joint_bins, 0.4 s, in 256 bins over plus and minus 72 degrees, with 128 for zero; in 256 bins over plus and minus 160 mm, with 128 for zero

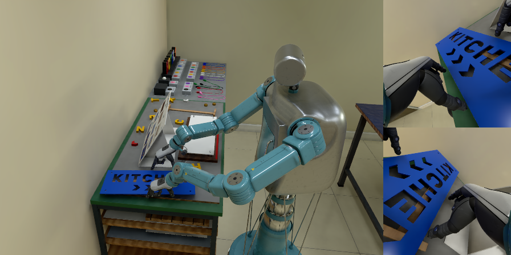R joints 45 8 -42 73 9 -69 39, 601 -92 861, 0 2 -100, 100 0 0, 68, tips 21 -9 123, 15 104 124, 6 44 75. L joints 69 27 -87 75 40 -47 69, 603 111 859, 0 -19 -98, -100 0 0, 67, tips 22 9 123, 16 -104 124, 7 -43 74. Torso joints 352. Base. Camera 497 1137 1820, -2 -86 -50, -100 2 2

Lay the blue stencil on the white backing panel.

128 128 128 128 128 128 128 192 128 127 128 128 128 128 128 128 128 128 128 128 128 128 128 128 187 126 129 128 128 128 128 128 128 128 128 128 128 128
